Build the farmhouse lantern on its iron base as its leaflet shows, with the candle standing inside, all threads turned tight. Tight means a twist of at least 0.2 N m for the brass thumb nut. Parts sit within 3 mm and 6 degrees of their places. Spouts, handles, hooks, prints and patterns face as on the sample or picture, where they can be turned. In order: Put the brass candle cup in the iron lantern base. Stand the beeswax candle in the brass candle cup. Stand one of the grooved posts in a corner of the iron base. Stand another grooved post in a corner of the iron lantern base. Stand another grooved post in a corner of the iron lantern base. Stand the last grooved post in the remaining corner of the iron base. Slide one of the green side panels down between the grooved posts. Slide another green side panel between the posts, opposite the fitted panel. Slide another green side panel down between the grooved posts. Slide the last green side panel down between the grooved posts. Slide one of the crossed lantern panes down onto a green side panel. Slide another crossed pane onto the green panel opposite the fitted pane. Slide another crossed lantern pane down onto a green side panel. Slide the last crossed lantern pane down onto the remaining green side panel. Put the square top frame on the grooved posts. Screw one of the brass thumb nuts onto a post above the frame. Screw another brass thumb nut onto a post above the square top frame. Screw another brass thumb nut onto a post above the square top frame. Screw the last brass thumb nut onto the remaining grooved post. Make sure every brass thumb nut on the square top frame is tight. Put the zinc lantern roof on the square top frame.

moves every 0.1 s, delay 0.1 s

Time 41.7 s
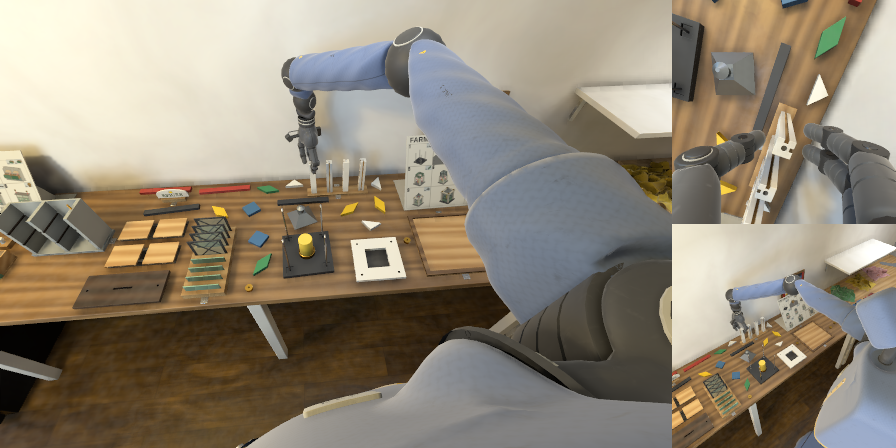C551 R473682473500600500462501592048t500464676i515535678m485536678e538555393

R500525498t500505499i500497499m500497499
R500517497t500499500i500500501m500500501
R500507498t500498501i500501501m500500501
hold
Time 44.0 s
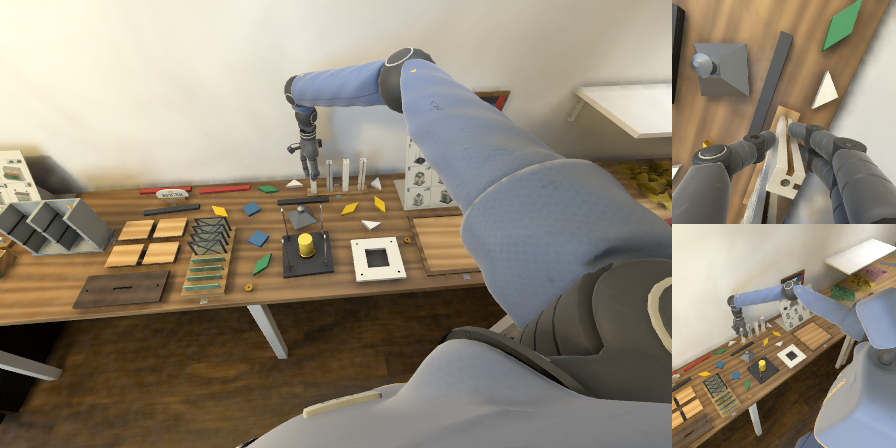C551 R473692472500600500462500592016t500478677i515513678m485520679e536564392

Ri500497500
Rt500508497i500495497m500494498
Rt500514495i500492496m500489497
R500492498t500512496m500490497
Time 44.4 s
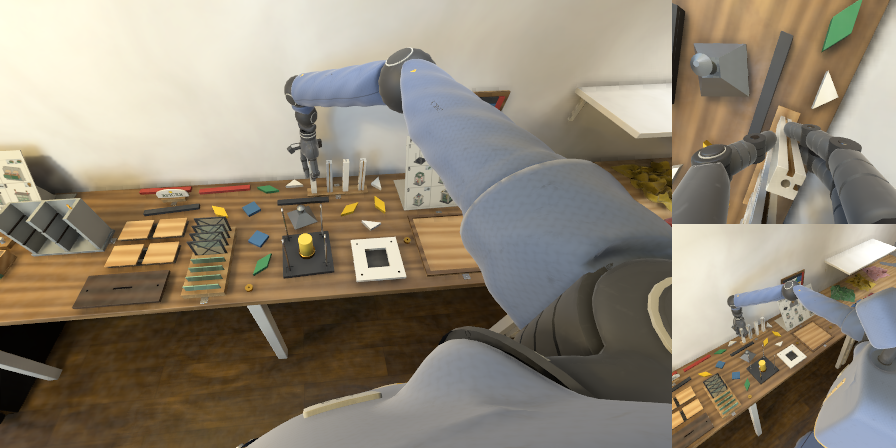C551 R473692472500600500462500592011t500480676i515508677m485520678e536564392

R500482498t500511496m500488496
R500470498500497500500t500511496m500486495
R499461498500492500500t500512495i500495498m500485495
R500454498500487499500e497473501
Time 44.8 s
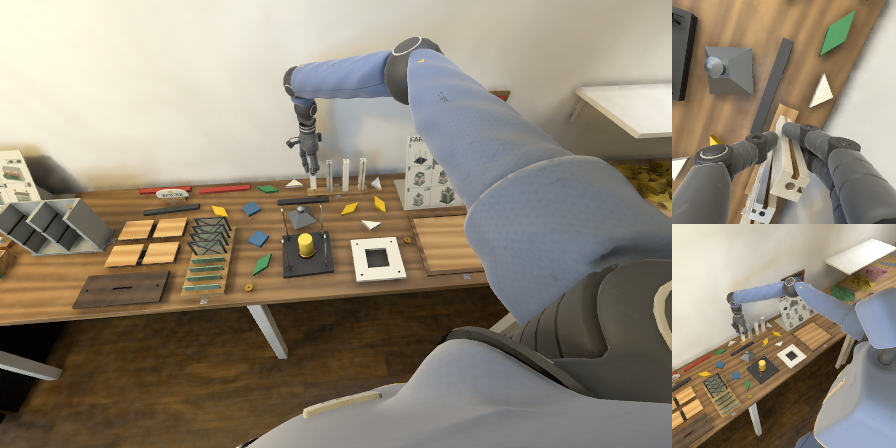C551 R473684472500600500458500591009t500482676i515506676m485520678e539559392

R499448498500482499500t500513495i500494498m500484495e497466501
R499444496499476500500t500514494i500493497m500483494e499462499
R501442492499472500500t500516493i500492497m500482493
R504446482499470499500t500517493m500481493
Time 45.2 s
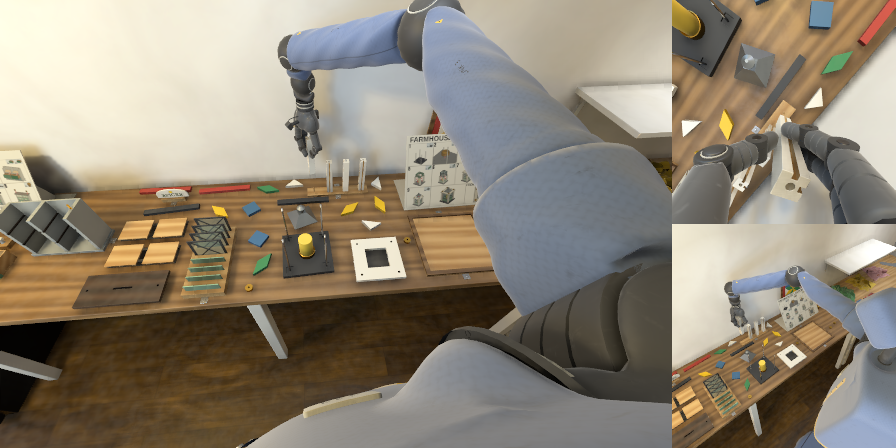C551 R473661471500600501432499574008t500482676i515505676m485520679e542542393

R507455468499469499500m500481492
R509467455499469500500
R511478446499470500500e536474494
R511486442499472499500e533478493
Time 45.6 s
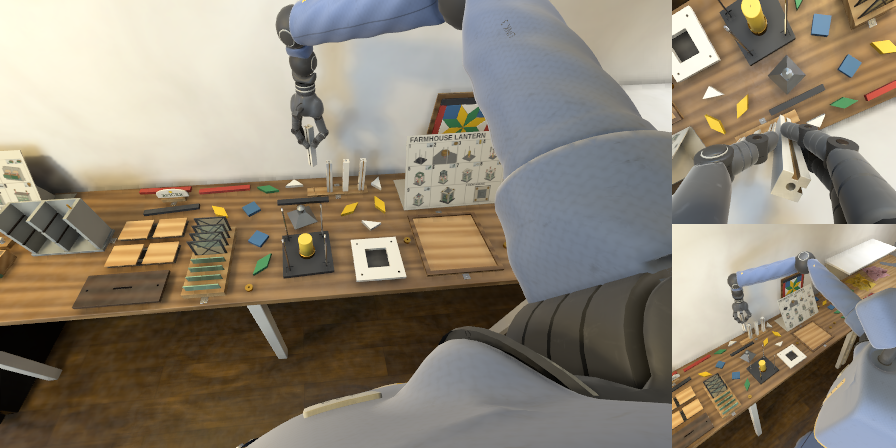C551 R476644457500600501406500535007t500482676i515505676m485520678e556525391

R510490440499472499500e531483493
R511493439498472499500e529487493
R512495439498473500500e529488492
R511497441498474500500
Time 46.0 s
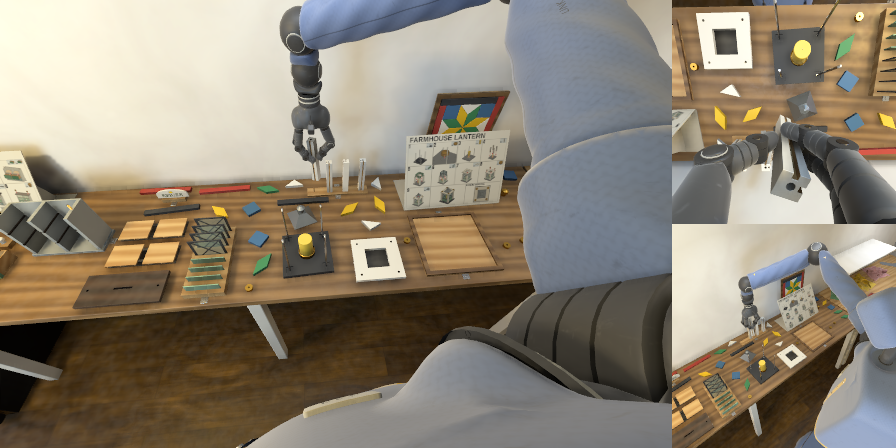C551 R481640431500600502400501493007t500482676i515505676m485520678e572515387

R510500445498475500500
R508505456499480499500
R505510471499488499500e505504500
R502509485499494500500i500494498m500480492e501505501
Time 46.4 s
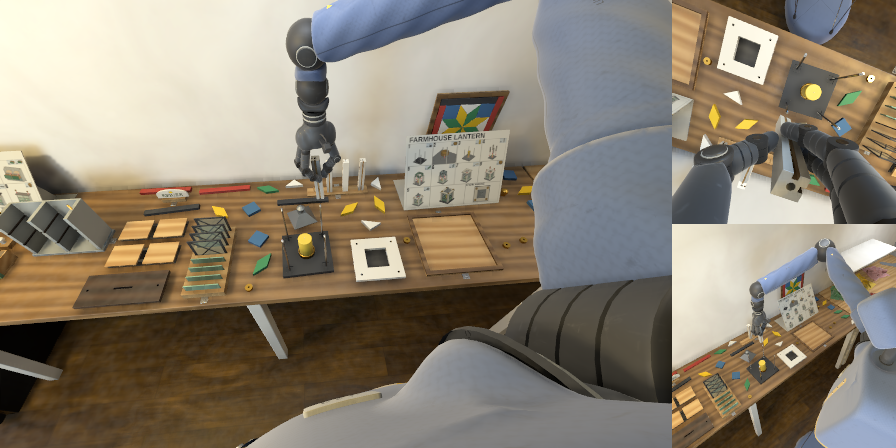C551 R485641411500600502408501460007t500482676i515505676m485520678e581512385

R500504494e500504501
hold
R499498498499500500500
hold
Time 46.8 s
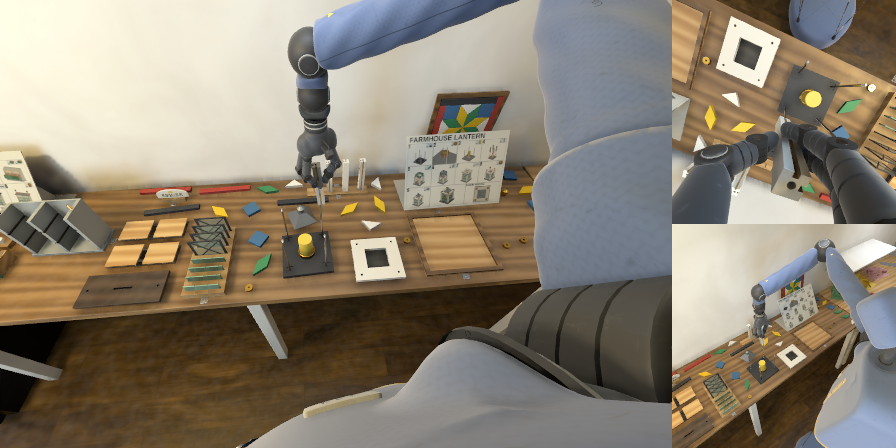C551 R486643408500600501410501457007t500482676i515505677m485520678e582512384

hold
R500499498
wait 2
R500500498500498501500
R500503497500496503500
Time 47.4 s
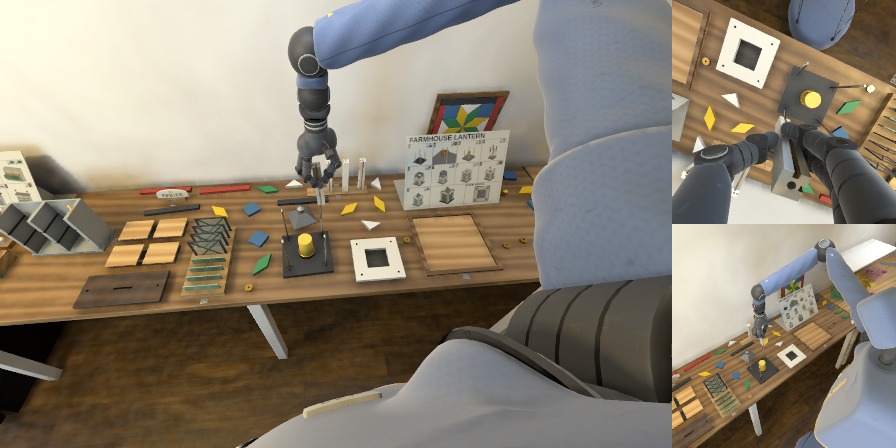C551 R486643408500600500410500457007t500482676i515505677m485520678e582513384

R501504497500495504500
R502504497500495504500
R501504497500497503500
R500504498i500495498m500479491
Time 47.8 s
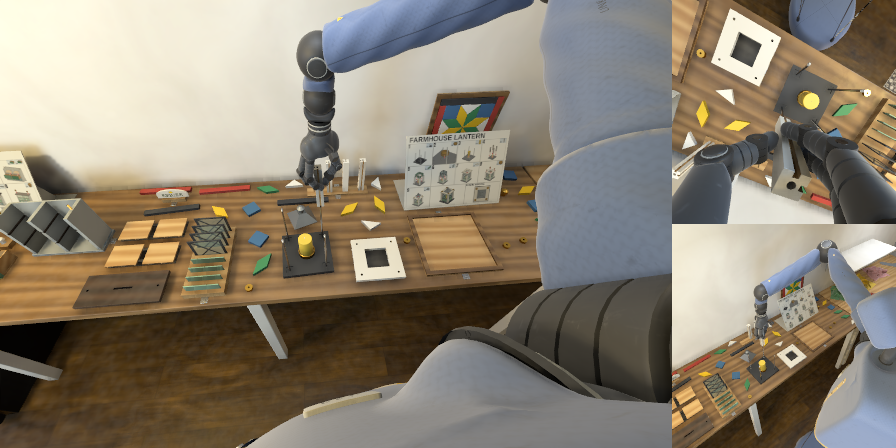C551 R486646408495600500413496451007t500482676i515505677m485520678e587515384

R498504498
R498504498
R499504499
R500504499
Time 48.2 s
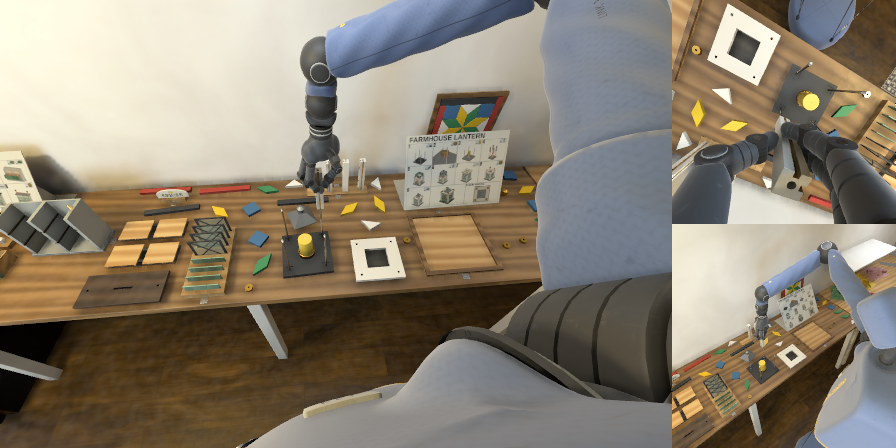C551 R486648407494600499413495451007t500482676i515505677m485520678e587517384

R500498498
hold
hold
hold
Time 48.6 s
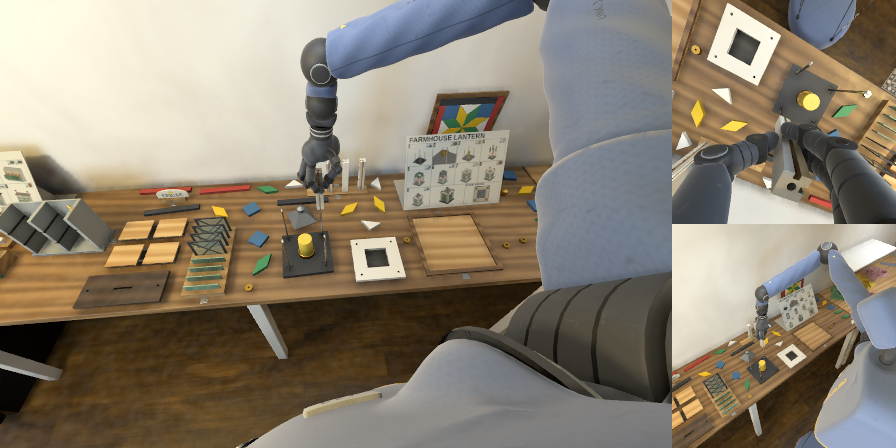C551 R486648408494600499413495451007t500483676i515505677m485520678e587517384

hold
hold
R498498499
R498498500
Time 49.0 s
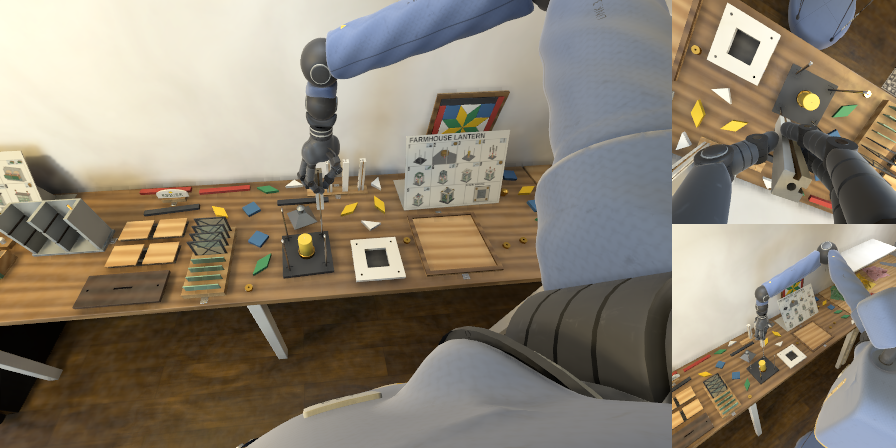C551 R486648408494600499413495451007t500483676i515504677m485520678e587517384

R498498499
R499499497500499500500i500496498
R500499496
R501499496
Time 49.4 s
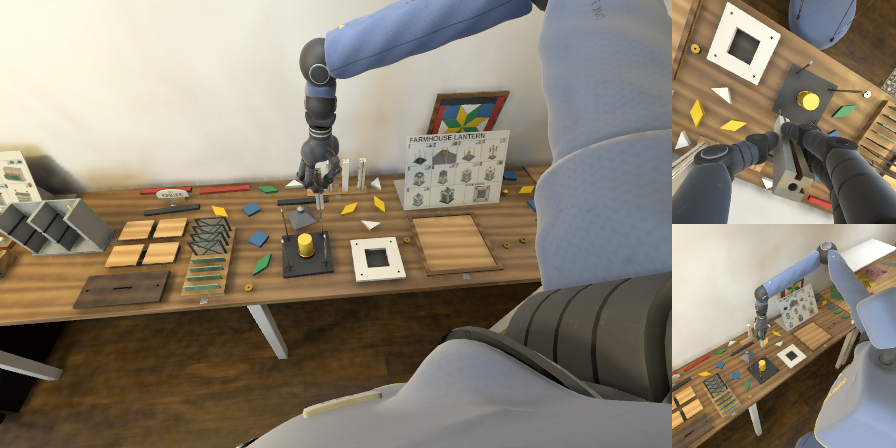C551 R486649407494600499414495450007t500483676i515505677m485520678e587517384

R501499498
R501500500
R500501500
R498501499
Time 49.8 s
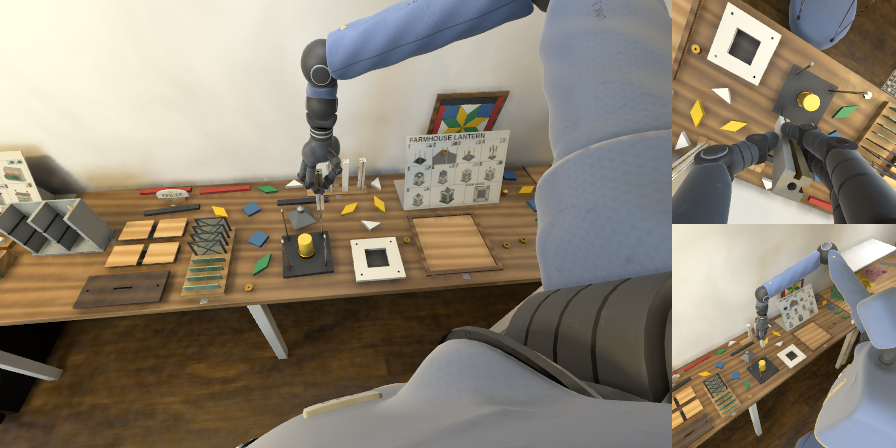C551 R487649408494600499414495450007t500483676i515505677m485520678e587517384

Rm500478490
R499499498
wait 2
Ri500497499
hold
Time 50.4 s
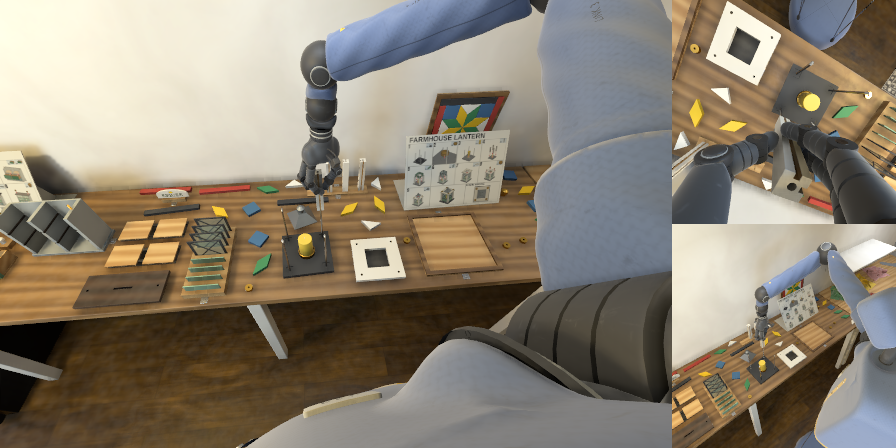C551 R486650407494600499414495450007t500483676i515505677m485520678e587518384

hold
R500499499
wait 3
R499510498
R499524499500499500500
R500535499e490521507
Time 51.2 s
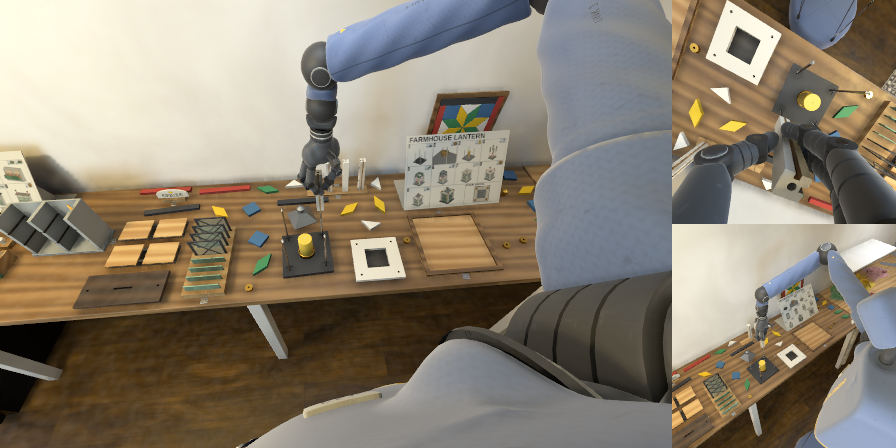C551 R486652408494600499414495450007t500483676i515505677m485520678e587519385

R500540499500498500500e490522507
R499542499e491526507
R500542498501498500500e493527506
R500541498501498500500e491529506
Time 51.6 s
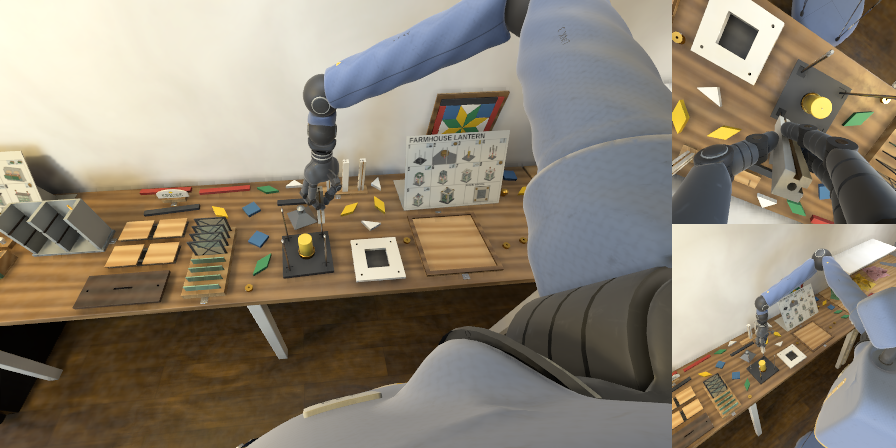C551 R486670408495600498415495448007t500483676i515505677m485520678e582529388

R499539498500498500500e494528505
R500532499e500530503
R500523499501499501500e506532501
R500512498501500501500
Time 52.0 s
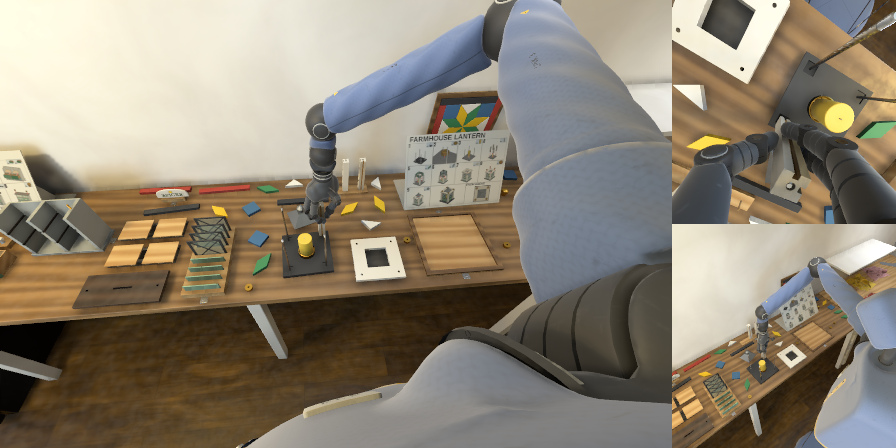C551 R487686408495600498416495446007t500482676i515505677m485520678e579540390

R500504498501502500500
R499500498500504500500
R498499498500506500500
R499500498500507500500
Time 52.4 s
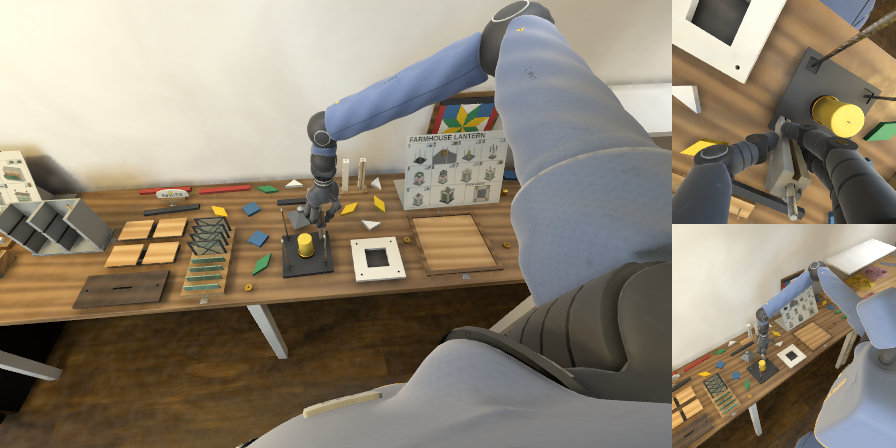C551 R486690408495600499415495447007t500482676i515505677m485520678e580545390

R500500498500506500500
R500500498501504500500
R499500498501501500500
R499500498500497500500i500498499m500477489
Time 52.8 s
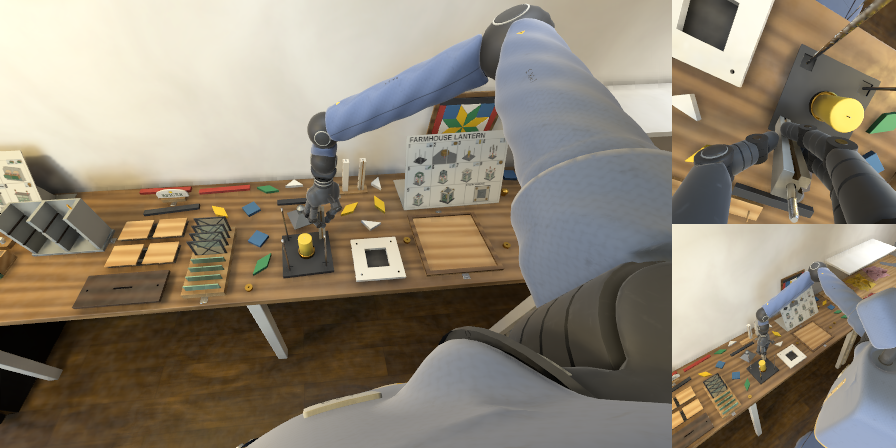C551 R486691408495600500411495455007t500483676i515504677m485520678e581546390

R500500499500494500500
R500500499500496500500
hold
hold
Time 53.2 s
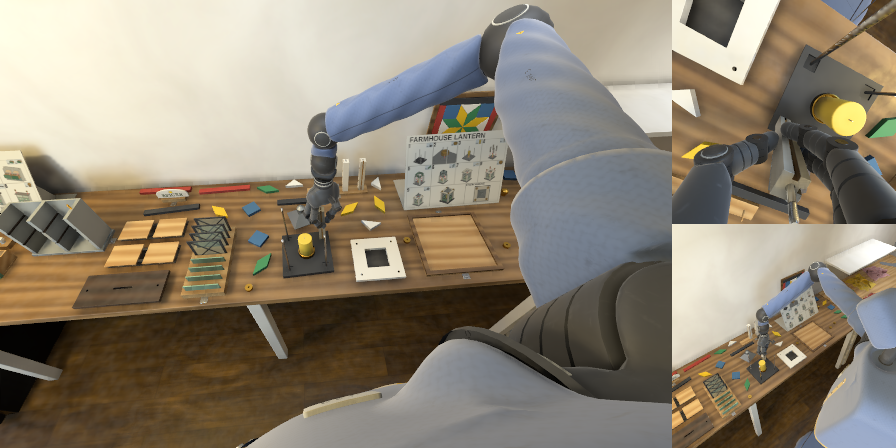C551 R486691408495600499413495450007t500482676i515505677m485520677e581546390

Rt500508497i500499500m500488496
Rt500499500i500499500m500499500
Rt500498500i500502500m500501500
Rt500498500i500503500m500502500
Rt500497500i500505500m500503500
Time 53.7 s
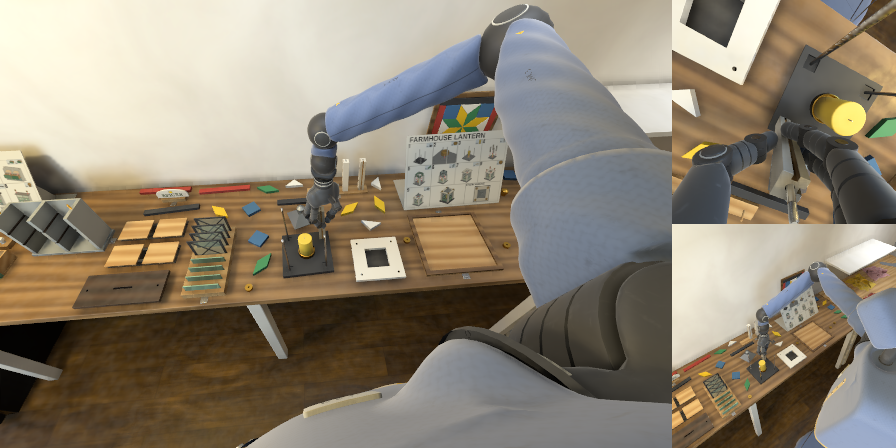C551 R486691408495600499413495450010t500480676i515505677m485521678e581546390

Rt500492500i500514500m500508499
Rt500484501i500525501m500515500
Rt500489500i500522501m500511500
Rt500494500m500504500
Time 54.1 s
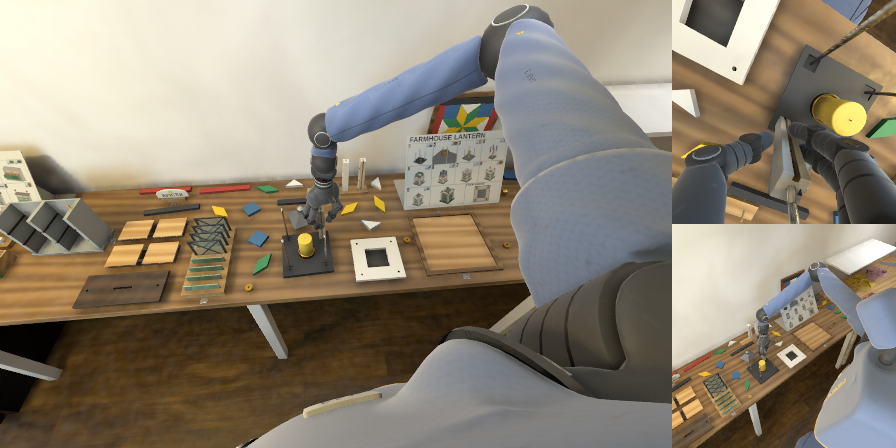C551 R486691408495600499413495450030t500471676i515519677m485530678e581546390

hold
R499492499m500499500
R499482499i500501500
R500469498e504483498
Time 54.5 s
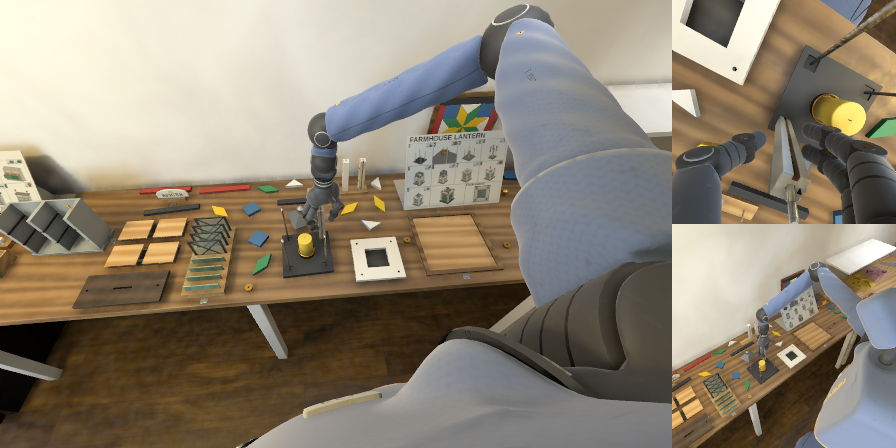C551 R486691408495600499413495450045t500466676i515533678m485534678e581546390

R500456498e508475496
R499447499500498500500e509471495
R499443499500494499500e507470495
R499452510500486499500e502472496
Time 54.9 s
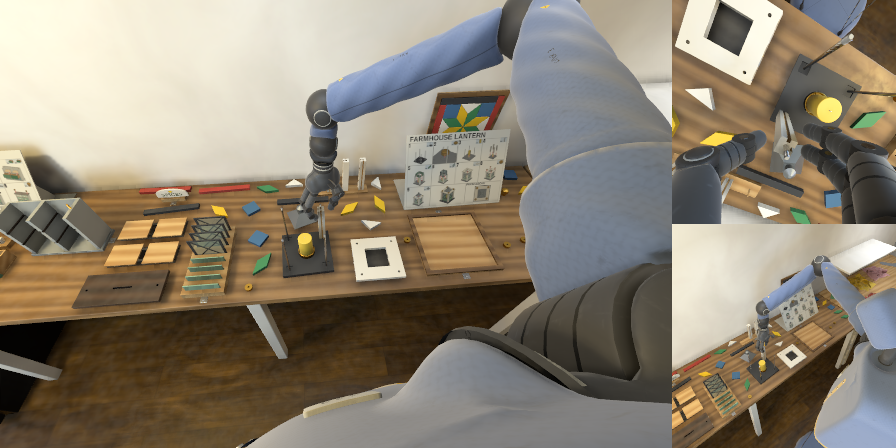C551 R487673408494600500414495449046t500466676i515533678m485534678e585535388

R501472528500477499500e492483499
R503488544501471498500e484489502
R503496552502469498500e481491503
R503498554502469499500e480503505
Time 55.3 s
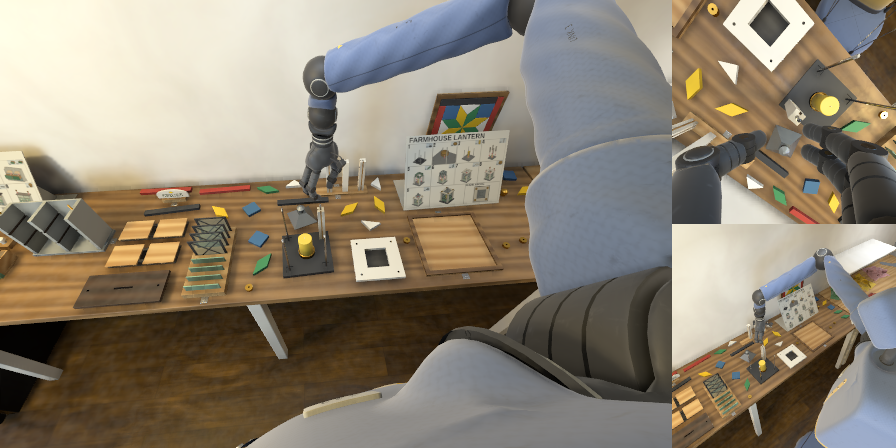C551 R487660419496600499434496425046t500466676i515533678m485534678e583526388

R504499553502469499500e481512506
R505501553502469499500
R504502553502469499500
R503502553502469499500e465510507
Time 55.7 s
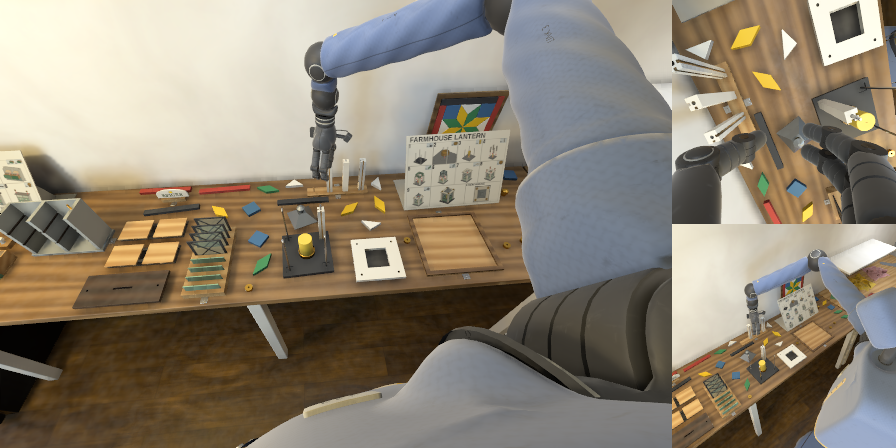C551 R489660440497600499470498405046t500466676i515533678m485534678e574527389

R503503552502469499500e467523508
R503506549502472499500e471531507
R503510543502475499500e468533506
R503513530502482499500e470526504
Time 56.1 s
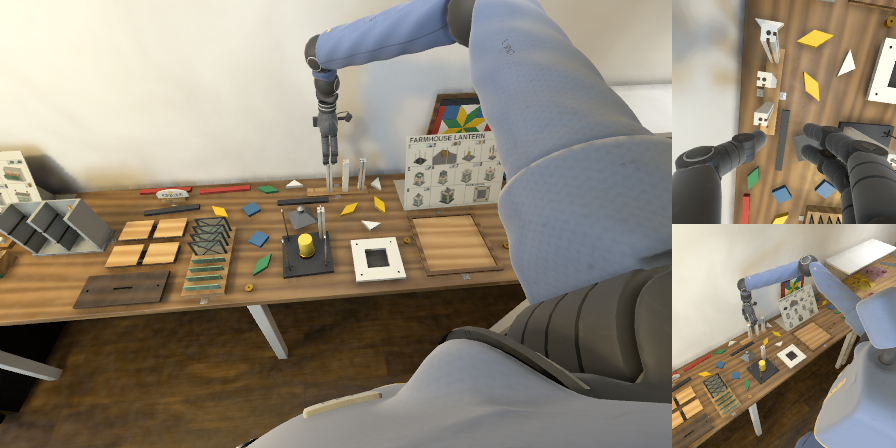C551 R491662467499600499522499402046t500466676i515533678m485534678e561534392

R501515514502491499500e480519502
R500512503502497499500e489515502
R500506499
hold
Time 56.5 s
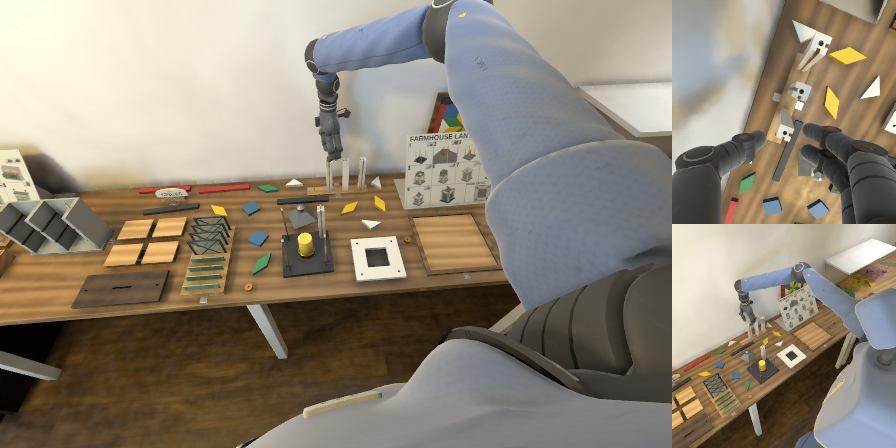C551 R491669475500600499539499408046t500466676i515533678m485534678e553541392

hold
hold
R499498498
hold
hold
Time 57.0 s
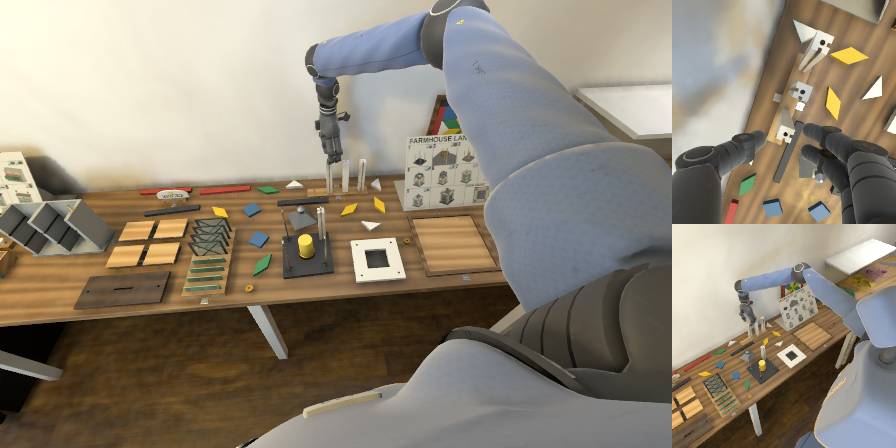C551 R491671476500600500538500408046t500466676i515533678m485534678e553542393

hold
R500497498
hold
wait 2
R500507498
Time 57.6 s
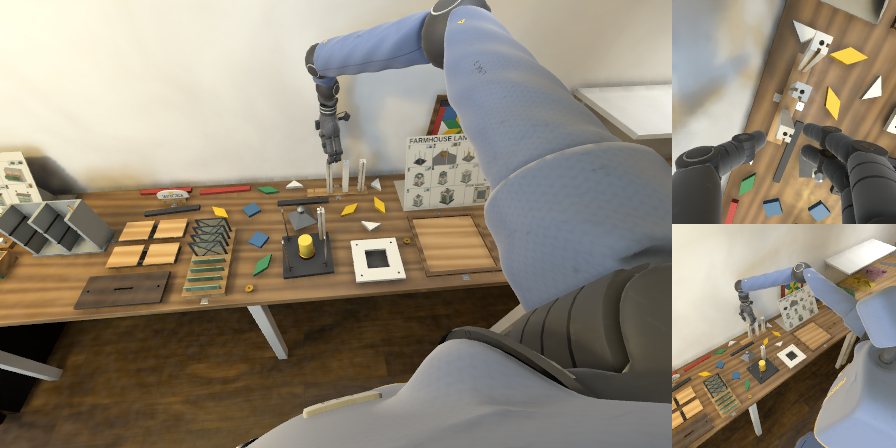C551 R491670476500600500538500408046t500466676i515533678m485534678e554542393

R501517498500501500500
R500526498
R500531498
R500533498
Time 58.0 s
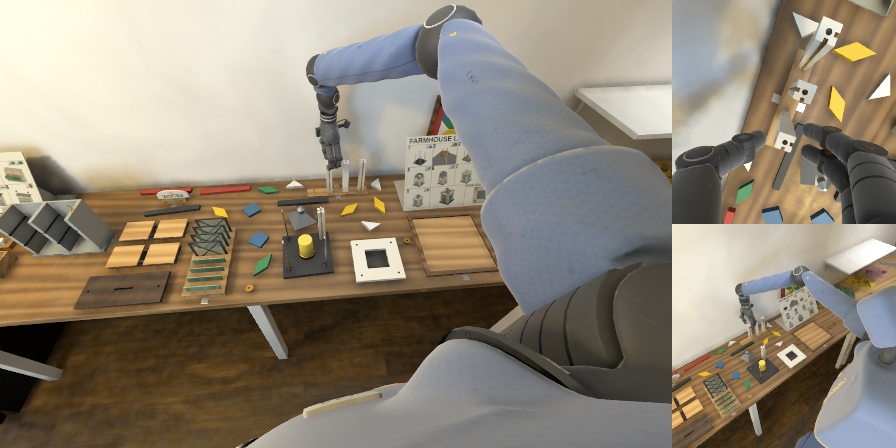C551 R491679476500600500538500407046t500466676i515533678m485534678e552547393

R500531498
R500524498
R500516498
R500507498
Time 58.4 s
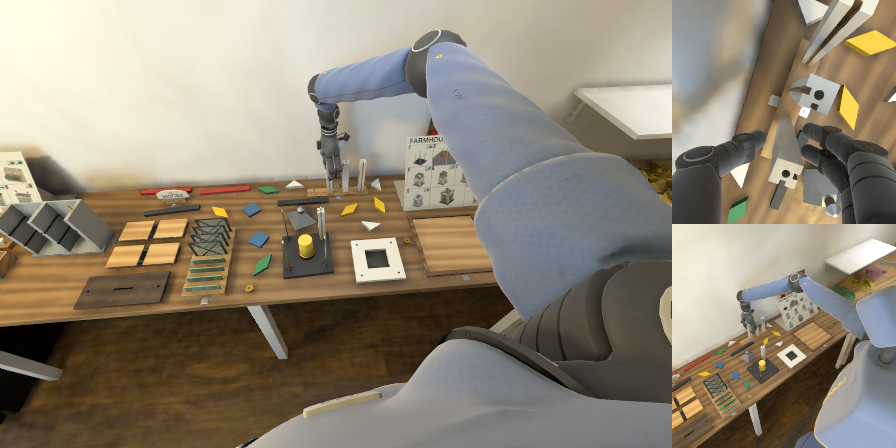C551 R492692475500600500538500407046t500466676i515533678m485534678e549556393

hold
hold
Rt500504500i500496500m500497500
Rm500496500
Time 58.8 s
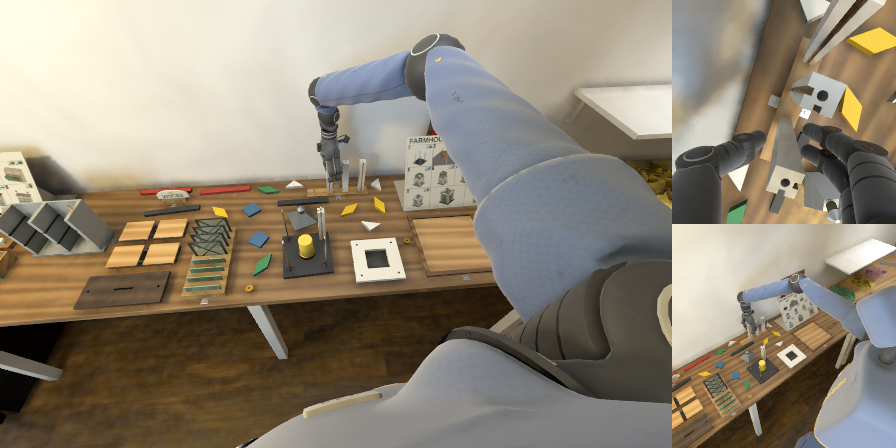C551 R492694475500600500537500407046t500466676i515533678m485534678e549558393

Rt500504500i500496500m500496500
Rt500504500i500496500m500496500
Rt500504500i500496500m500496500
Rt500504500i500496500m500496500
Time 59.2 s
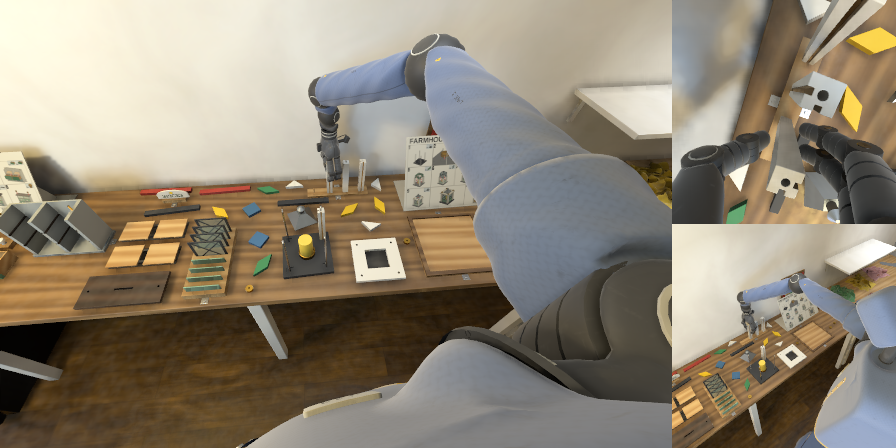C551 R492694476500600500537500407035t500471676i515528678m485529678e549558393

Rt500504500i500496500m500496500
Rt500504500i500496500m500496500
Rt500504500i500496500m500496500
Rt500504500i500496500m500496500
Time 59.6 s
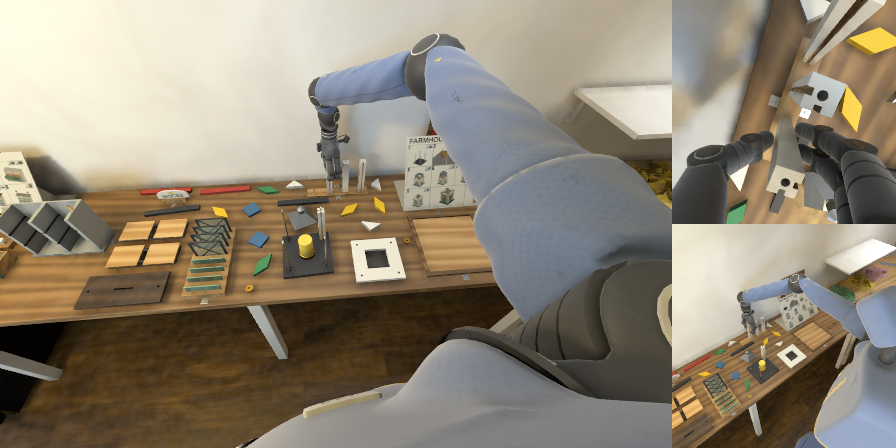C551 R492694476500600500537500407025t500476676i515523678m485524678e549558393

Rt500504500i500496500m500496500
Rt500504500i500496500m500496500
Rt500499500i500496500m500501500
Ri500496500
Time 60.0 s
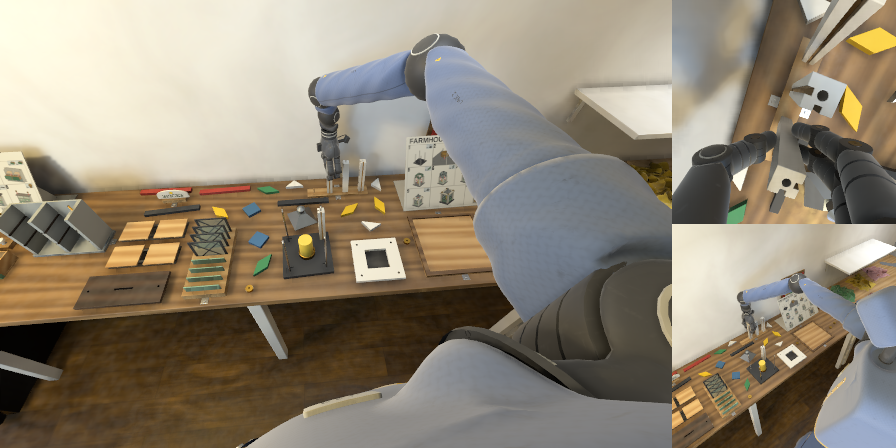C551 R492694476500600500537500407017t500480677i515518678m485521678e549558393

Ri500496500
Ri500496500
Ri500496500
Ri500496500
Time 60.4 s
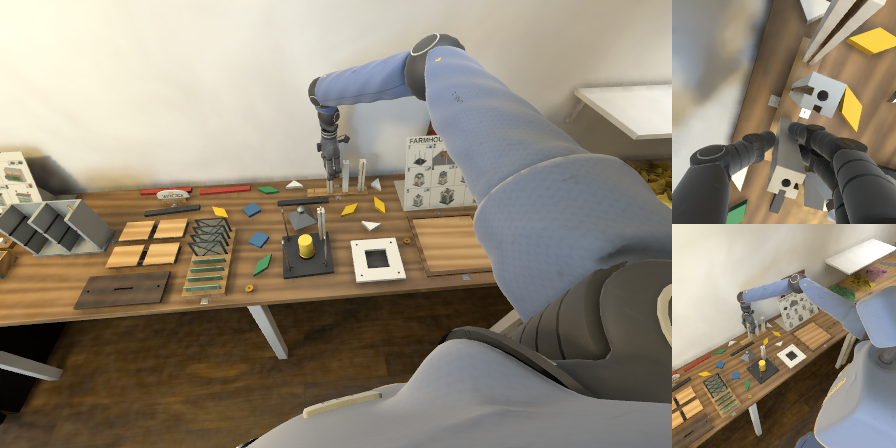C551 R492694476500600500537500407017t500478676i515514678m485522678e549558393

Ri500496500
Ri500495500
Ri500500499
Rt500508498i500496498m500494499
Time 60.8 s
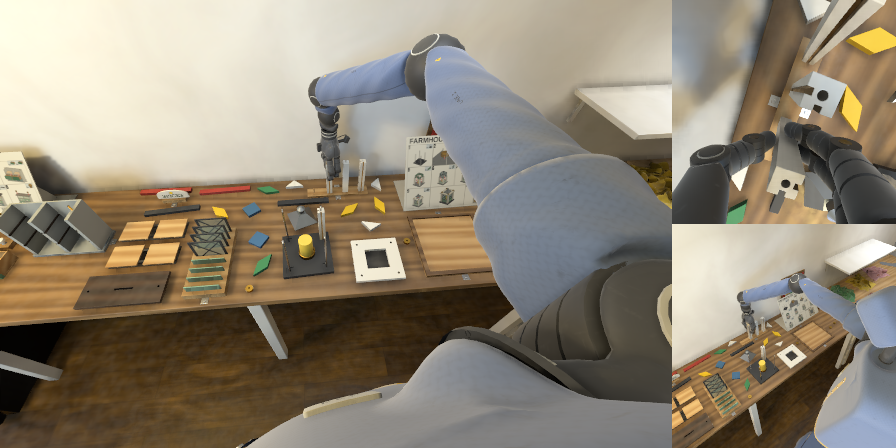C551 R492694476500600500537500407015t500478676i515509678m485522678e549558393

Rt500503500i500498500m500497500
Rt500499500i500501501m500499500
Rt500506498i500497499m500494498
Rt500513495i500492496m500489496
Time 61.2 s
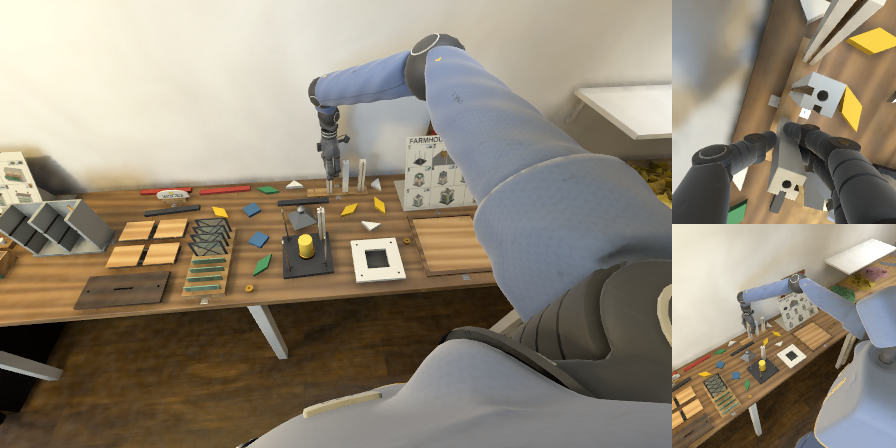C551 R492694476500600500537500407013t500480676i515508678m485521678e549558393

R499497498t500512495i500493496m500490496
R499487498t500511496i500494498m500488496
R500475498500499500500i500496499
R500465498500495500500m500487496
